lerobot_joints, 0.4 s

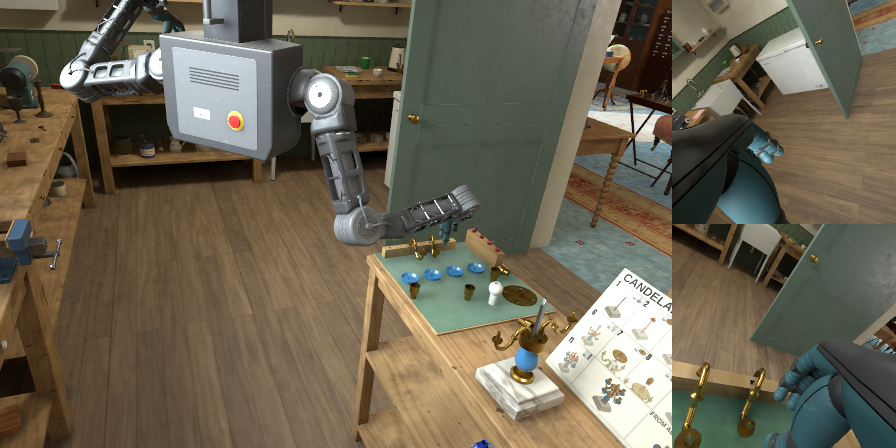R joints -17 21 38 98 60 -69 -55, 381 -521 106, 9 4 -100, 94 32 10, 32, tips 15 24 124, 24 71 125, 6 71 125, -10 40 66. L joints -35 69 84 123 90 -102 13, 325 501 572, 0 0 -100, -100 0 0, 96, tips 15 12 123, 21 -106 124, 4 -106 125, -13 -107 122. Torso joints 562. Base. Camera -1062 -793 861, 81 37 -46, 44 -89 6
{"right_j1.pos": -16.9, "right_j2.pos": 20.6, "right_j3.pos": 37.7, "right_j4.pos": 97.8, "right_j5.pos": 60.5, "right_j6.pos": -69.2, "right_j7.pos": -54.6, "right_grip.pos": 33, "right_thumb_x.pos": 14.9, "right_thumb_y.pos": 23.7, "right_thumb_z.pos": 124.2, "right_index_x.pos": 23.7, "right_index_y.pos": 70.6, "right_index_z.pos": 125.0, "right_middle_x.pos": 6.1, "right_middle_y.pos": 70.5, "right_middle_z.pos": 125.4, "right_ring_x.pos": -10.0, "right_ring_y.pos": 40.1, "right_ring_z.pos": 65.9, "left_j1.pos": -35.3, "left_j2.pos": 69.1, "left_j3.pos": 83.9, "left_j4.pos": 123.4, "left_j5.pos": 90.5, "left_j6.pos": -102.2, "left_j7.pos": 12.8, "left_grip.pos": 100, "left_thumb_x.pos": 15.0, "left_thumb_y.pos": 12.0, "left_thumb_z.pos": 123.1, "left_index_x.pos": 21.1, "left_index_y.pos": -105.7, "left_index_z.pos": 124.2, "left_middle_x.pos": 4.0, "left_middle_y.pos": -106.2, "left_middle_z.pos": 125.3, "left_ring_x.pos": -12.6, "left_ring_y.pos": -106.9, "left_ring_z.pos": 121.5, "t1.pos": 561.5, "forward.pos": 0.0, "left.pos": 0.0, "turn_left.pos": 0.0}

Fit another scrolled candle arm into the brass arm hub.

{"right_j1.pos": -16.7, "right_j2.pos": 17.5, "right_j3.pos": 36.7, "right_j4.pos": 94.4, "right_j5.pos": 61.4, "right_j6.pos": -64.7, "right_j7.pos": -58.5, "right_grip.pos": 33, "right_thumb_x.pos": 15.3, "right_thumb_y.pos": 23.2, "right_thumb_z.pos": 124.5, "right_index_x.pos": 23.7, "right_index_y.pos": 70.6, "right_index_z.pos": 125.0, "right_middle_x.pos": 6.1, "right_middle_y.pos": 71.1, "right_middle_z.pos": 124.9, "right_ring_x.pos": -10.0, "right_ring_y.pos": 40.1, "right_ring_z.pos": 65.9, "left_j1.pos": -35.3, "left_j2.pos": 69.1, "left_j3.pos": 83.8, "left_j4.pos": 123.4, "left_j5.pos": 90.5, "left_j6.pos": -102.1, "left_j7.pos": 12.8, "left_grip.pos": 100, "left_thumb_x.pos": 15.0, "left_thumb_y.pos": 11.9, "left_thumb_z.pos": 123.1, "left_index_x.pos": 21.1, "left_index_y.pos": -105.6, "left_index_z.pos": 124.2, "left_middle_x.pos": 4.0, "left_middle_y.pos": -106.2, "left_middle_z.pos": 125.3, "left_ring_x.pos": -12.6, "left_ring_y.pos": -106.9, "left_ring_z.pos": 121.5, "t1.pos": 561.5, "forward.pos": 0.0, "left.pos": -0.1, "turn_left.pos": 0.0}
